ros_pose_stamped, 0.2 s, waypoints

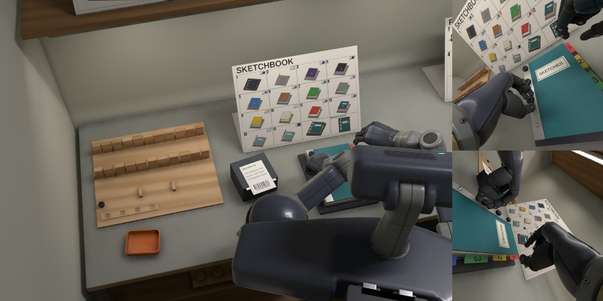R 659 26 97, 38 41 -83, 4 89 46, 9, tips 15 30 124, 15 64 126, 6 44 74, -10 40 66, -21 39 60. L 528 130 62, 0 1 -100, -81 -58 0, 14, tips 15 -32 125, 24 -61 126, 7 -61 126, -10 -40 66, -21 -39 60. Base. Camera -494 141 1422, 61 18 -77, 23 -97 -4
right_pose: {position: {x: 0.6588, y: 0.0265, z: 0.0967}, orientation: {x: 0.064, y: 0.954, z: 0.226, w: 0.185}}
right_gripper: {position: 0.0091}
right_thumb: {thumb_x: 0.0149, thumb_y: 0.0296, thumb_z: 0.1242}
right_index: {index_x: 0.0152, index_y: 0.0636, index_z: 0.1255}
right_middle: {middle_x: 0.0064, middle_y: 0.0438, middle_z: 0.0741}
right_ring: {ring_x: -0.0096, ring_y: 0.0400, ring_z: 0.0662}
right_little: {little_x: -0.0213, little_y: 0.0393, little_z: 0.0596}
left_pose: {position: {x: 0.5276, y: 0.1303, z: 0.0623}, orientation: {x: -0.890, y: 0.456, z: 0.002, w: 0.002}}
left_gripper: {position: 0.0144}
left_thumb: {thumb_x: 0.0152, thumb_y: -0.0317, thumb_z: 0.1250}
left_index: {index_x: 0.0241, index_y: -0.0613, index_z: 0.1257}
left_middle: {middle_x: 0.0066, middle_y: -0.0608, middle_z: 0.1259}
left_ring: {ring_x: -0.0099, ring_y: -0.0399, ring_z: 0.0657}
left_little: {little_x: -0.0211, little_y: -0.0387, little_z: 0.0597}
base: {forward: 0.0000, left: 0.0000, turn_left: 0.000}

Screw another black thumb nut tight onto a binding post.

right_pose: {position: {x: 0.6589, y: 0.0265, z: 0.0965}, orientation: {x: 0.064, y: 0.954, z: 0.226, w: 0.185}}
right_thumb: {thumb_x: 0.0149, thumb_y: 0.0299, thumb_z: 0.1242}
right_index: {index_x: 0.0155, index_y: 0.0637, index_z: 0.1257}
right_middle: {middle_x: 0.0064, middle_y: 0.0437, middle_z: 0.0741}
right_ring: {ring_x: -0.0096, ring_y: 0.0400, ring_z: 0.0658}
right_little: {little_x: -0.0211, little_y: 0.0393, little_z: 0.0597}
left_pose: {position: {x: 0.5277, y: 0.1299, z: 0.0617}, orientation: {x: -0.849, y: 0.529, z: 0.002, w: 0.002}}
left_gripper: {position: 0.0000}
left_thumb: {thumb_x: 0.0162, thumb_y: -0.0437, thumb_z: 0.1210}
left_index: {index_x: 0.0231, index_y: -0.0563, index_z: 0.1237}
left_middle: {middle_x: 0.0056, middle_y: -0.0568, middle_z: 0.1230}
left_ring: {ring_x: -0.0099, ring_y: -0.0399, ring_z: 0.0627}
left_little: {little_x: -0.0201, little_y: -0.0387, little_z: 0.0567}
base: {forward: -0.0001, left: 0.0001, turn_left: 0.000}
